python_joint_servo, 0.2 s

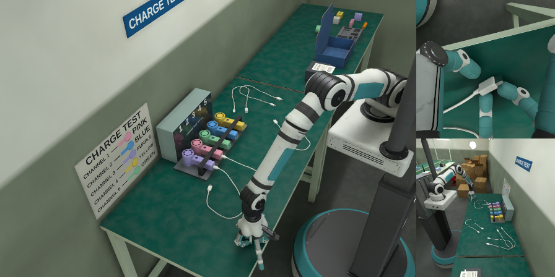R joints -74 63 80 0 37 41, 225 591 4, 0 0 -100, 84 55 0, 30, tips 0 -23 133, 111 -36 131, 13 18 133, -13 19 133, -111 -36 131. Torso joints 759. Base. Camera -248 1257 1218, 53 -54 -65, -75 -65 -7
arm.servo_j([-1.297, 1.091, 1.393, -0.001, 0.650, 0.717])
arm.gripper.move(0.030)
arm.move_thumb(0.000, -0.023, 0.133)
arm.move_index(0.111, -0.036, 0.131)
arm.move_middle(0.013, 0.018, 0.133)
arm.move_ring(-0.013, 0.019, 0.133)
arm.move_little(-0.111, -0.036, 0.131)
torso.move(0.759)
base.move(0.000, 0.000, 0.000)

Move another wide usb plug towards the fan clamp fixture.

arm.servo_j([-1.292, 1.037, 1.435, -0.001, 0.663, 0.703])
arm.move_index(0.113, -0.037, 0.130)
arm.move_middle(0.013, 0.019, 0.133)
arm.move_little(-0.113, -0.037, 0.128)
